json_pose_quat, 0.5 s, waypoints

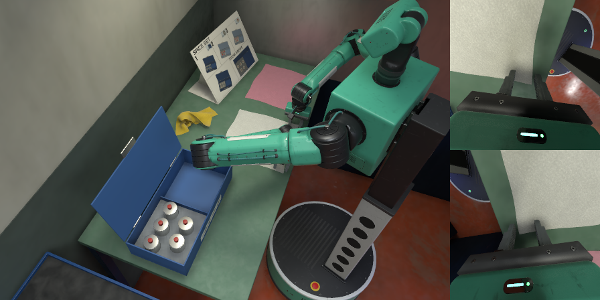R 381 -140 863, 0 0 -100, 94 34 0, 40. L 286 106 863, 0 1 -100, -94 -34 0, 40. Base. Camera -140 946 2135, 42 -46 -78, -75 -66 -1
{"right": {"position": [0.381, -0.140, 0.863], "rotation": [0.000, -0.574, -0.819, 0.002], "gripper": 0.040}, "left": {"position": [0.286, 0.106, 0.863], "rotation": [0.003, -0.817, 0.576, 0.000], "gripper": 0.040}, "base": [0.000, 0.000, 0.000]}

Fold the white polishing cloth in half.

{"right": {"position": [0.382, -0.140, 0.861], "rotation": [0.005, -0.574, -0.819, 0.005], "gripper": 0.029}, "left": {"position": [0.286, 0.106, 0.861], "rotation": [0.001, -0.820, 0.573, 0.002], "gripper": 0.028}}
